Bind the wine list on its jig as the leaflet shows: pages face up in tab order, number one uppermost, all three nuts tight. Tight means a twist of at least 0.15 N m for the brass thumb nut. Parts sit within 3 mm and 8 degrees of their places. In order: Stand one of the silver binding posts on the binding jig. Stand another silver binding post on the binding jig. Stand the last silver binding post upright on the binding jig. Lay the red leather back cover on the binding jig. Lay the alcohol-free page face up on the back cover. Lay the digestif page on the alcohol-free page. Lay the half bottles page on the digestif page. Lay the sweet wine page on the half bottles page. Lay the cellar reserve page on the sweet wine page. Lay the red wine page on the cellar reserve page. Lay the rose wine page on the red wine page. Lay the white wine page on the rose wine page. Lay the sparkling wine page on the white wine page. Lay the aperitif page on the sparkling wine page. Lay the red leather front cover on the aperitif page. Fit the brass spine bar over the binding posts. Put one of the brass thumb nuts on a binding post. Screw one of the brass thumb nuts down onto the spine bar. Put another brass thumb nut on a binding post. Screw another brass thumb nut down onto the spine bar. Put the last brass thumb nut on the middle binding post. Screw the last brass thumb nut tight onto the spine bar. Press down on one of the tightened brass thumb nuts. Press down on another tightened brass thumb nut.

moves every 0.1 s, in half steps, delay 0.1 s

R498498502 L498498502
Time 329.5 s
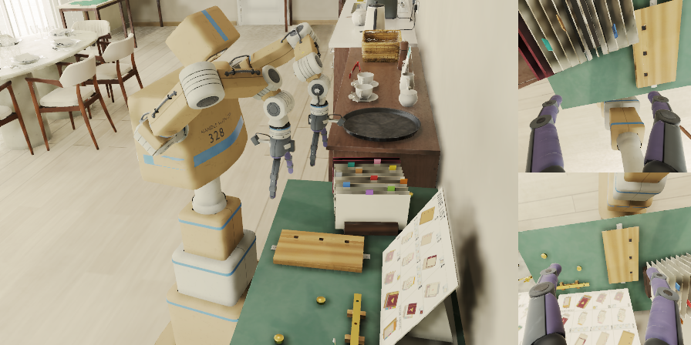C529 R507676553500600500539500592126t500426646i500574647e459591527 L540686617500600500461500408126t500575646i500426647e531603669

B500500502
B500500507
B500500513
B500499520
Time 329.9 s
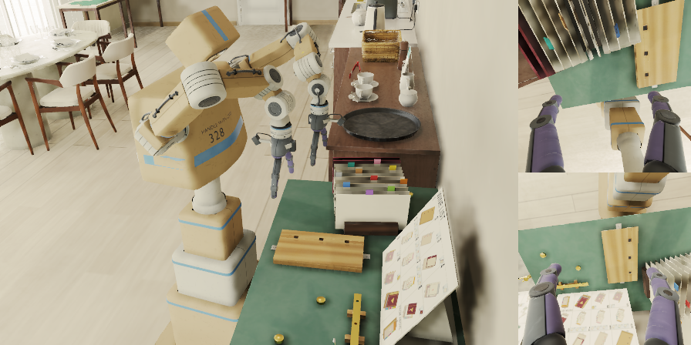C529 R508676554500600500537500593126t500426646i500574647e460591527 L540686619500600500463500407126t500575646i500426647e530603670

B500499528
B499499535
B499499540
B500499547
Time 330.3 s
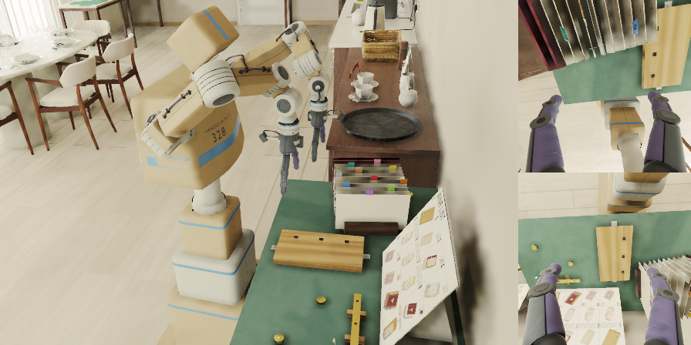C529 R514676560500600500529500596126t500426646i500574647e468591528 L541686627500600500471500404126t500575646i500426647e527603677

B500499552
B499499559
B499499564
B500499568
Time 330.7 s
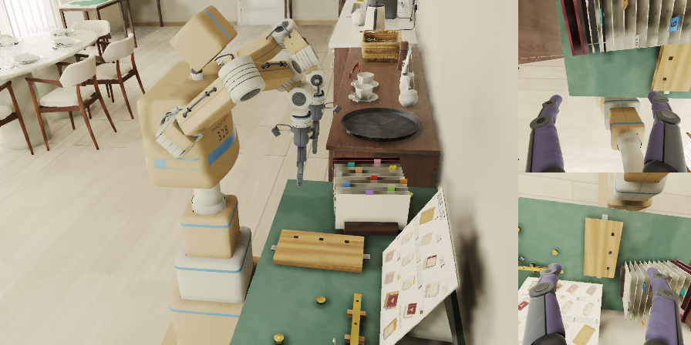C529 R524676573500600500513500599126t500426646i500574647e483591534 L539686643500600500487500401126t500575646i500426647e518603690

B500498573
B499498576
B499498579
B499498582
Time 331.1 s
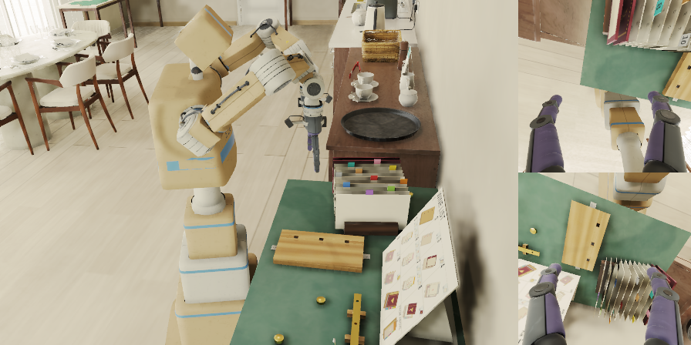C529 R534676592500600500491500600126t500426646i500574647e502591545 L534686664500600500509500400126t500575646i500426647e503603704

B499499582
B499499584
B499498587
B499498586
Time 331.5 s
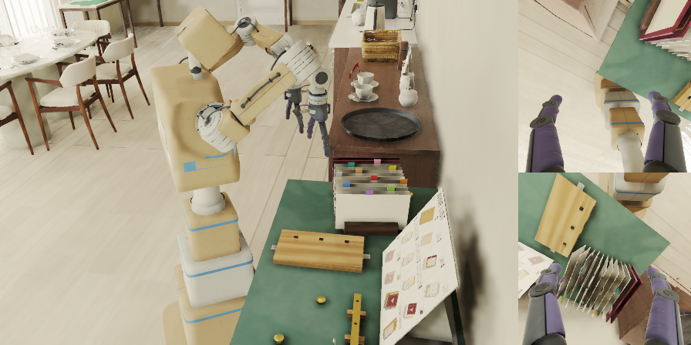C529 R539676616500600500467500594126t500426646i500574647e520591562 L521686686500600500533500406126t500575646i500426647e482603718

B499498587
B500498586
B500498584
B499498581
